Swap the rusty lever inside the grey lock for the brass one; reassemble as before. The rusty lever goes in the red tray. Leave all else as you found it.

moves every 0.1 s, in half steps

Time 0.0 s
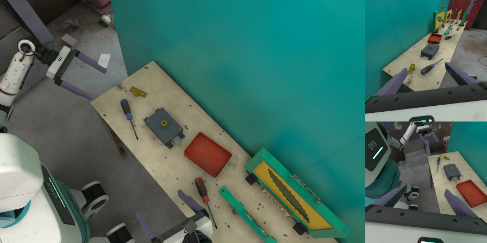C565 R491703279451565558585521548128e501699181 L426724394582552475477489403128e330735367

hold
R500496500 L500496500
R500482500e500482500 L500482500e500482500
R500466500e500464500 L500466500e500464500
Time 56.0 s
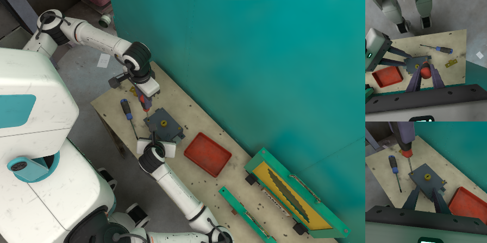C565 R489744350506579561599500490042e532704252 L474714369500600500432500573028e408658403

L500504500500390500500
L500504500501388499500
L500504500500388500500
L500504503500388500500
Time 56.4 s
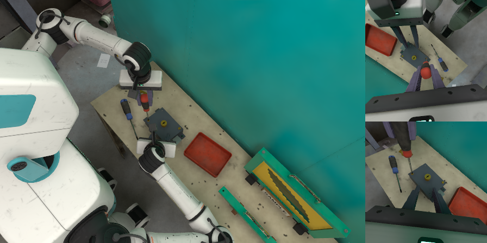C565 R489743350506579561599500490042e532704252 L474714369500600500400500500028e408657403

L500504503500388500500e497488500
L499504501500388500500
L500504500501388499500
L500504500500388500500
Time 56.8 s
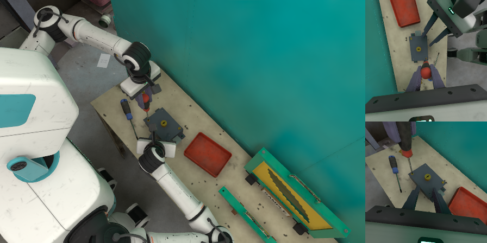C565 R489743350506579561599500490042e532704252 L474714369500600500440500420028e407655403

L501504501500388500500
L499504501500388500500
L499504501501388499500
L499504501501388499500e494486500
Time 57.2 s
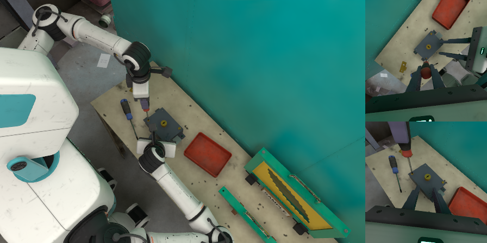C565 R489743350506579561599500490042e532704252 L474714369500600500519500402028e407653403

L501504501500388500500
L501504501500388500500
L500504500500388500500
L500504500501388499500
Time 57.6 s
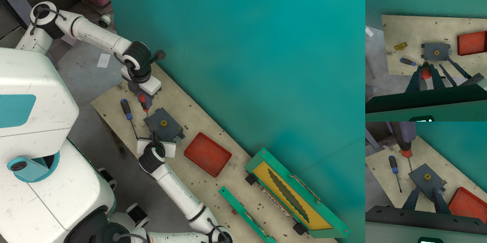C565 R489743350506579561599500490042e532704252 L474714369500600500579500439028e407650403

L500504500501388499500e496484498
L500504500500388500500
L500504500500388500500
L500504500500388500500
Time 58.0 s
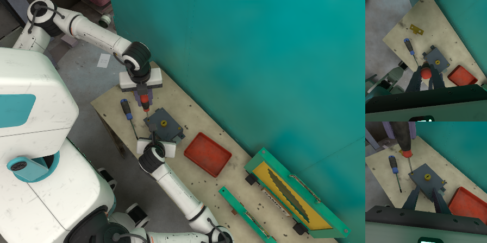C565 R489743350506579561599500490042e532704252 L474714369500600500598500518028e406647402

L500504500500396500500
L499504501500436500500
L499504501500476500500
hold
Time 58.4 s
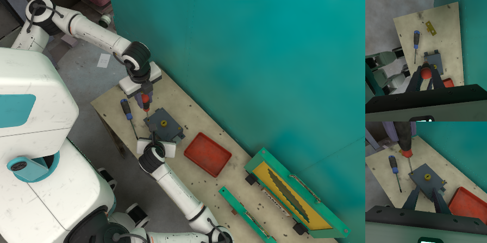C565 R489743350506579561599500490042e532704252 L474714369500600500578500562028e406646402

L500504500
hold
L500500500500506500500
L500496500500520500500
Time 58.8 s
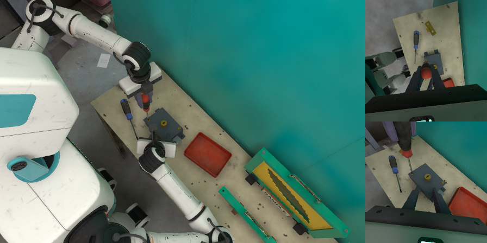C565 R489743350506579561599500490042e532704252 L474714369500600500581500559028e406646402

L500494500500556500500
L500496500500590500500
L500500503500604500500e501508501
L500500503500608500500
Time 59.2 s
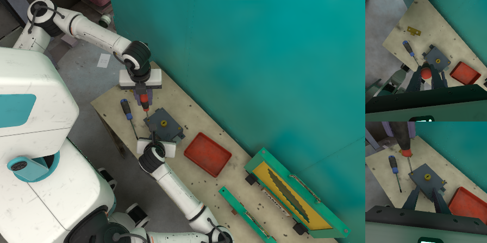C565 R489743350506579561599500490042e532704252 L474713369500600500600500497028e406647402

L500500500500608500500
L501500499500608500500
L500500500500608500500
L500500500500608500500
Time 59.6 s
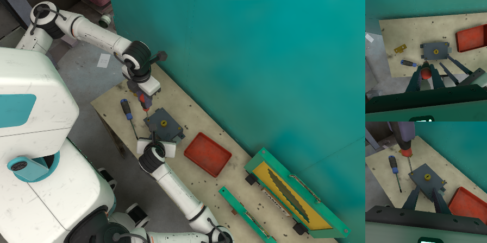C565 R489743350506579561599500490042e532704252 L474713369500600500566500425028e407650403

L500500500500608500500
L500500500500608500500
L500500500500608500500
L500500500500608500500e499504501
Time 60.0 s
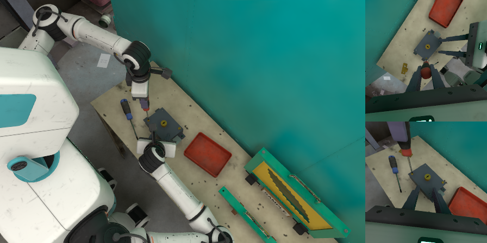C565 R489743350506579561599500490042e532704252 L474713369500600500500500400028e407653403

L500500500500608500500
L500500500500608500500
L500500500500608500500
L500500500500608500500
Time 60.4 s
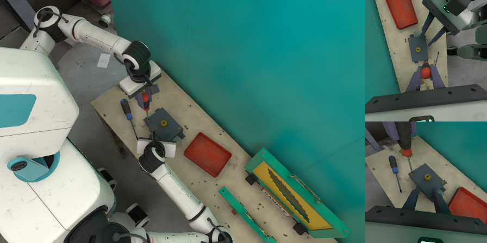C565 R489743350506579561599500490042e532704252 L474713369500600500427500431028e407655403

L500500500500608500500
L500500500500608500500
L500498500500608500500
L500500500501608501500
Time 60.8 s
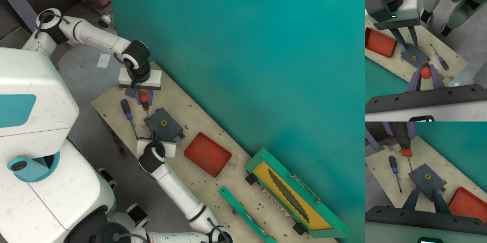C565 R489743350506579561599500490042e532704252 L474713369500600500400501506028e407657403

L501500499501608501500
L501500499500608500500
L500500500500608500500e500500500
L499500501500602500500
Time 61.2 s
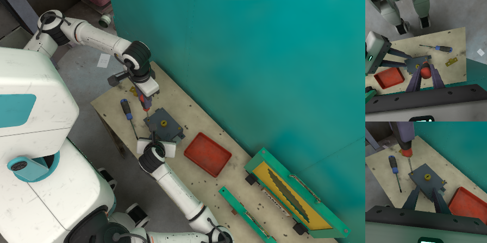C565 R489743350506579561599500490042e532704252 L474713369500600500444500583028e408659403

L500504500500564500500
L500508500500514500500
L500506500500456500500
L500506500500412500500
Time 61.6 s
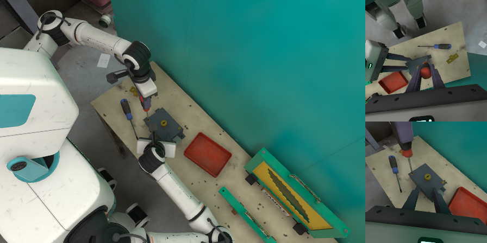C565 R489743350506579561599500490042e532704252 L474714369500600500440500580028e408659403

L500506500500394500500
L500504500500390500500
L500504500500388500500
L500504500500388500500
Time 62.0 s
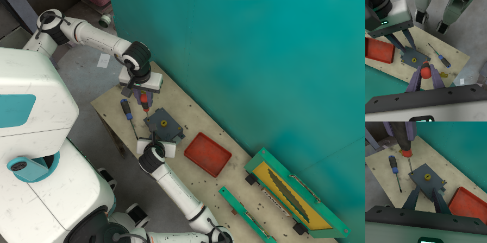C565 R489743350506579561599500490042e532704252 L474714369500600500401500511028e408658403

L500504500500388500500
L501504501500388500500e497488500
L501504501500388500500
L500504500500388500500
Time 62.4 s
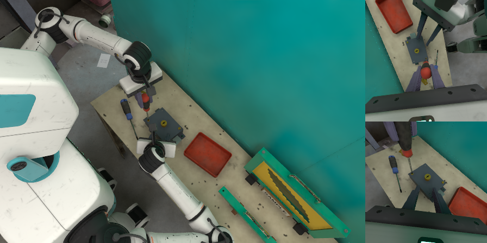C565 R489743350506579561599500490042e532704252 L474714369500600500425500434028e408656403

L499504501501388499500
L499504501501388499500
L500504503500388500500
L501504501500388500500
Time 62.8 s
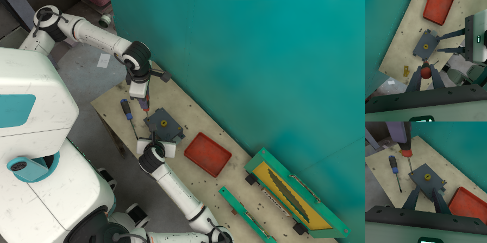C565 R489743350506579561599500490042e532704252 L474714369500600500498500400028e407654403

L500504500500388500500e494484500
L500504500501388499500
L500504500501388499500
L500504500500388500500
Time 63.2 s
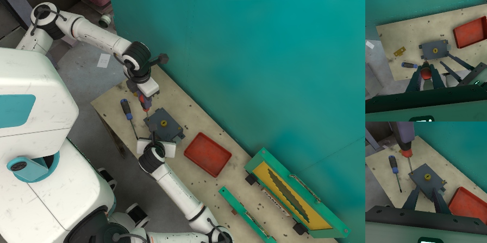C565 R489743350506579561599500490042e532704252 L474714369500600500572500431028e407651403

L500504500500388500500
L500504500500388500500
L500504500500388500500
L500504500500388500500
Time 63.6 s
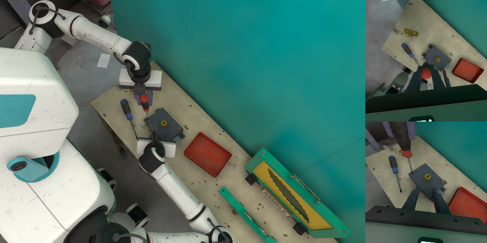C565 R489743350506579561599500490042e532704252 L474714369500600500600500507028e407649402

L500504500500388500500
L500504500500396500500
L500504500500434500500e497486497
hold
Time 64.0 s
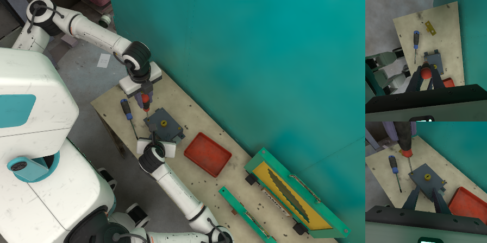C565 R489743350506579561599500490042e532704252 L474713369500600500579500562028e406646402

hold
hold
L500500500500506500500
L500496500500520500500
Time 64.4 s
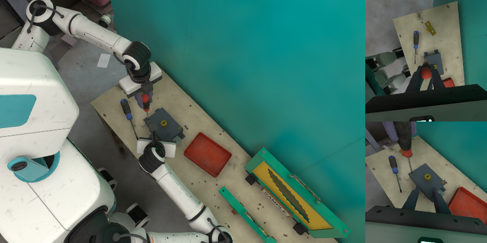C565 R489743350506579561599500490042e532704252 L474713369500600500581500559028e406646402

L500496500500556500500
L500496500500590500500
L499498501500604500500
L501500501500606500500
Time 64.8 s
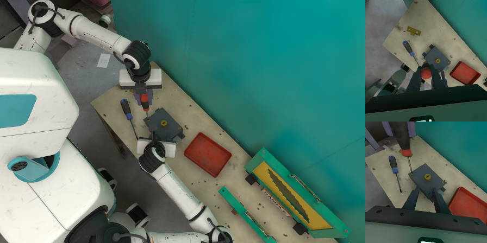C565 R489743350506579561599500490042e532704252 L474713369500600500600500496028e406648402

L500500500500608500500
L500500500500608500500
L500500500501608499500
L500500500500608500500
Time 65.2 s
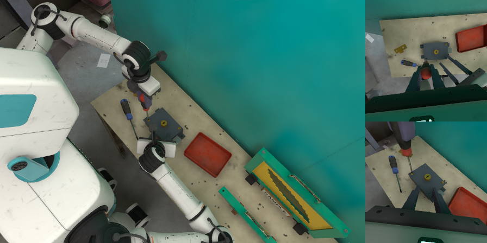C565 R489743350506579561599500490042e532704252 L474713369500600500573500432028e407651403

L500500500500608500500
L501500501500608500500e503506500
L500500500500608500500
L500500500500608500500
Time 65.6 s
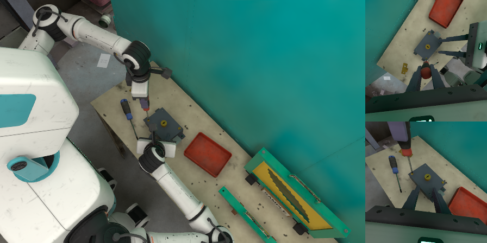C565 R489743350506579561599500490042e532704252 L474713369500600500490500400028e407653403

L500500500500608500500
L500500500500608500500
L500500500500608500500
L500500500500608500500
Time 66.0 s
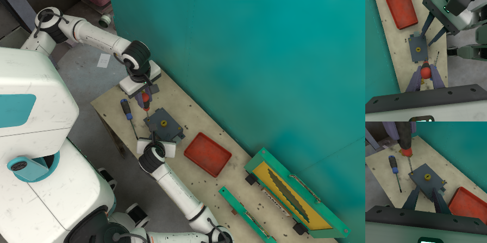C565 R489743350506579561599500490042e532704252 L474713369500600500427500431028e407656403

L500500500500608500500
L500500500501608501500
L500500497501608501500e506500497
L501500499500608500500
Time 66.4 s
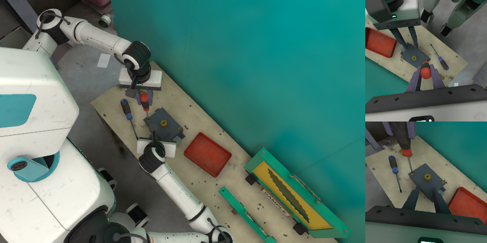C565 R489743350506579561599500490042e532704252 L474713369500600500401500516028e408657403

L500498500500610500500
L499500501500608500500
L500500500500608500500
L500500500501600501500
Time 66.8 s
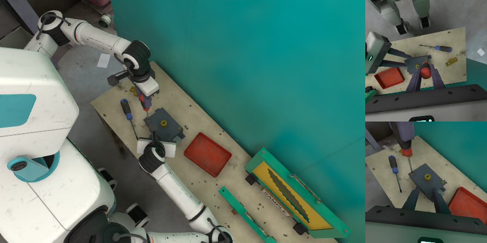C565 R489743350506579561599500490042e532704252 L474713369500600500444500583028e408659403

L500504500501564501500
L500508500500516500500
L500506500500458500500
L500506500501412499500
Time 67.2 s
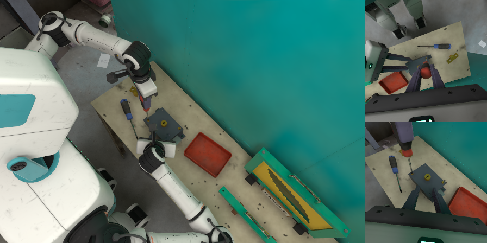C565 R489743350506579561599500490042e532704252 L474713369500600500440500580028e408660403

L500506500500392500500
L501504501500388500500e496490501
L500504500500388500500
L500504500500388500500
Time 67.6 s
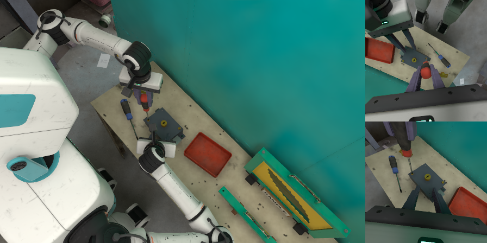C565 R489743350506579561599500490042e532704252 L474713369500600500401500511028e408658403

L500504500500388500500
L500504503500388500500
L499504501500388500500
L499504501501388499500
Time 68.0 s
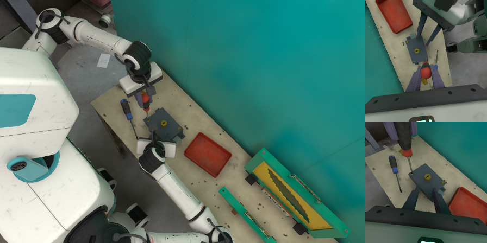C565 R489743350506579561599500490042e532704252 L474713369500600500425500434028e408657403

L500504500501388499500e497490500
L501504501500388500500
L501504501500388500500
L500504500500388500500
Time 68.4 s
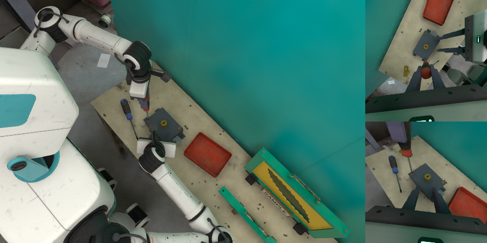C565 R489743350506579561599500490042e532704252 L474713369500600500498500400028e408655403

L499504501501388499500e494484500
L499504501501388499500
L500504500500388500500
L500504500500388500500
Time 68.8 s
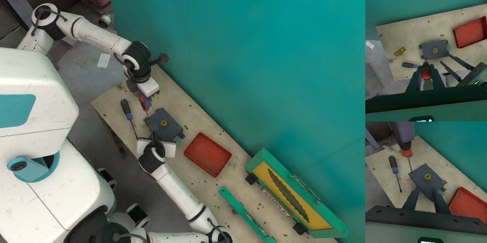C565 R489743350506579561599500490042e532704252 L474713369500600500565500424028e407652403

L500504500500388500500
L500504500500388500500
L500504500500388500500
L500504500500388500500
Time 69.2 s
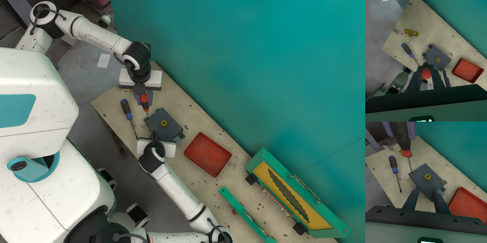C565 R489743350506579561599500490042e532704252 L474713369500600500600500507028e407650402

L500504500500388500500
L500504500500396500500
L499504501500434500500
hold
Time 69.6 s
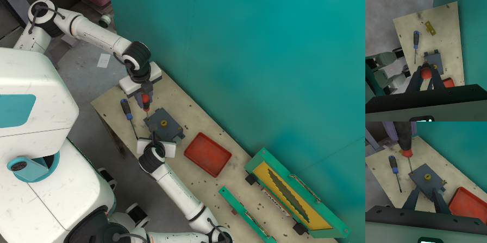C565 R489743350506579561599500490042e532704252 L474713369500600500579500561028e406648402

hold
L500504500
hold
L500500500500506500500
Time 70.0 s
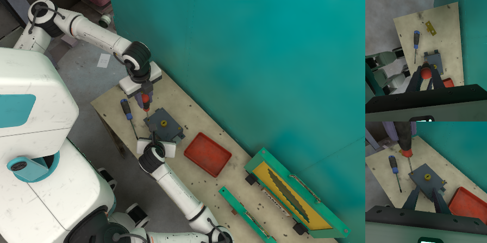C565 R489743350506579561599500490042e532704252 L474713369500600500579500561028e406648402

L500496500500520500500
L500494500500556500500e500498500
L500496500500590500500
L500500500500606500500
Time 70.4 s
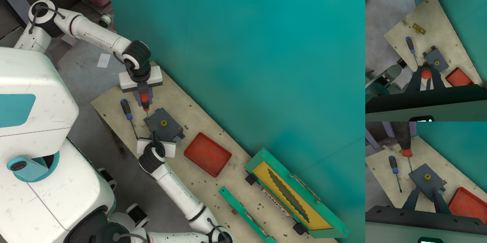C565 R489743350506579561599500490042e532704252 L474713369500600500599500516028e407648402

L500502503500610500500
L501500501500610500500
L500498500500610500500
L500500500500610500500
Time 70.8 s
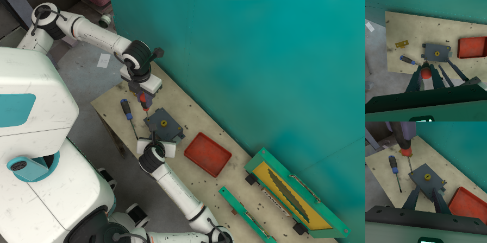C565 R489743350506579561599500490042e532704252 L474713369500600500578500438028e407652403

L500500500500610500500
L500500500500610500500
L500500500500610500500
L500500500500610500500
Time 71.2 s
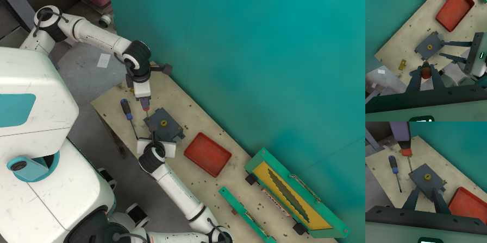C565 R489743350506579561599500490042e532704252 L474713369500600500507500400028e407654403

L500500500500612500500e500502500
L500500500500612500500
L500500500500610500500
L500500500500610500500
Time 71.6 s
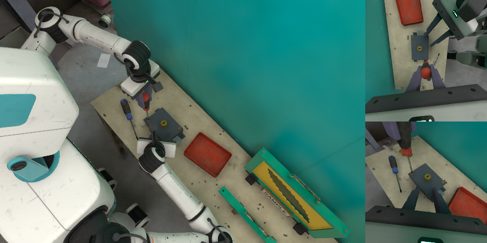C565 R489743350506579561599500490042e532704252 L474713369500600500430500428028e408656403

L500500500500602500500
L500504500500564500500
L500508500500516500500
L500506500500462500500
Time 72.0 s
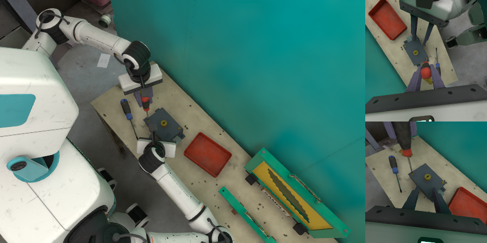C565 R489743350506579561599500490042e532704252 L474713369500600500411500455028e408657403

L500506500500420500500
L500504500500402500500
L500504500500398500500
L500504500500398500500
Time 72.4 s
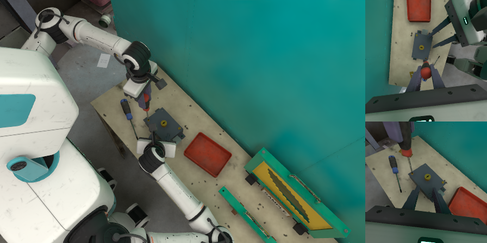C565 R489743350506579561599500490042e532704252 L474713369500600500454500411028e408656403

L500504500500398500500e497490500
L500504500500398500500
L500504500500398500500
L500504500500398500500
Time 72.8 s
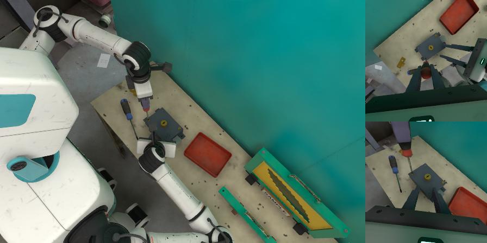C565 R489743350506579561599500490042e532704252 L474713369500600500527500404028e407654403

L500504500500398500500
L500504500500398500500
L499504501500398500500e494486500
L499504501500398500500
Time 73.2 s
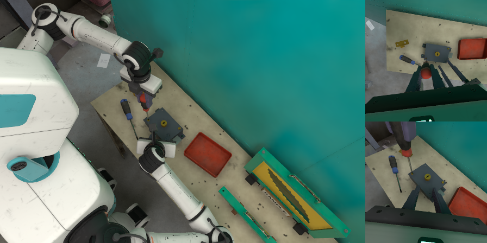C565 R489743350506579561599500490042e532704252 L474713369500600500590500457028e407652403

L500504500500398500500
L500504500500398500500
L500504500500398500500
L500504500500398500500
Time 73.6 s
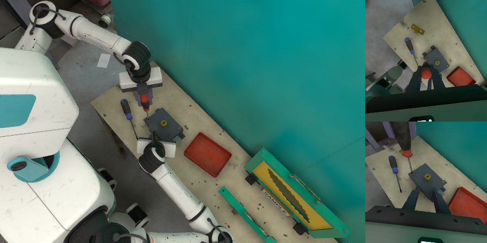C565 R489743350506579561599500490042e532704252 L474713369500600500595500531028e407650403

L500504500500406500500
L500504500500440500500
hold
hold
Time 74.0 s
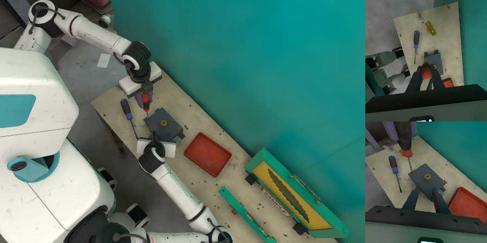C565 R489743350506579561599500490042e532704252 L474713369500600500579500562028e406649402

hold
L500500500500506500500
L500496500500514500500
L500490500
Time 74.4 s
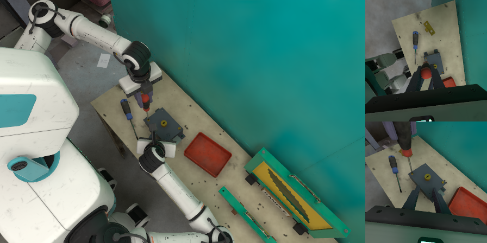C565 R489744350506579561599500490042e532704252 L474713369500600500582500558028e406649402

L499488501500504500500
L496484501499502499500
R500500503 L492478500497504497500
R501500513 L480476496496510496500
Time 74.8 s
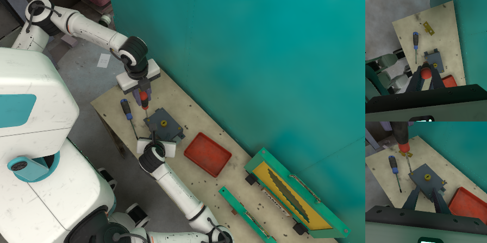C565 R489743350506579561599500490042e532704252 L472709369502600499584499554028e405647403

R504502526 L468478494493514493500
R505502547 L455482492491518490500
R505504563 L447488492489524488500
R505510560 L442492493489526485500
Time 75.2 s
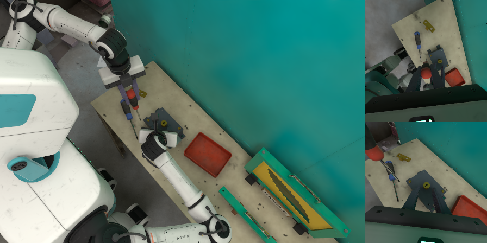C565 R490744361506579561599500490042e531705260 L462705367510599491591495541028e392649407

R505514544 L442492490488526487500
R503520524 L448490490489522488500e423514507
R501522510 L459492491492518491500e436510504
R501518501 L472496496495514494500
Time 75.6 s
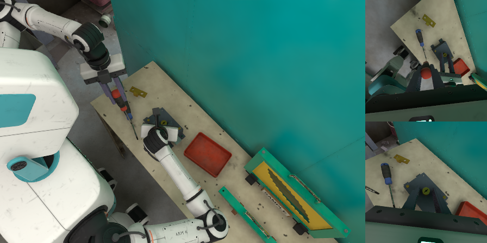C565 R490749366506579561599500490042e529707264 L452704365517597483596488527028e375652409

R500510500 L483498496494508497500
L493498498
R500502500 L497500500500502500500
L500500500
